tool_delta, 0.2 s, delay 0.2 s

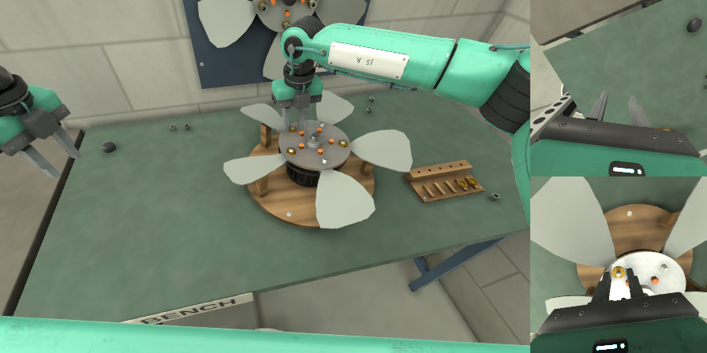R 75 405 518, 0 100 0, 97 0 26, 30. L -375 328 309, 0 100 0, 30 0 96, 40. Base. Head 3 50. Camera 532, 0 77 64, 100 0 0

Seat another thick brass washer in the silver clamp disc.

R469558464501500479505 L500500500 B500500500 E499500
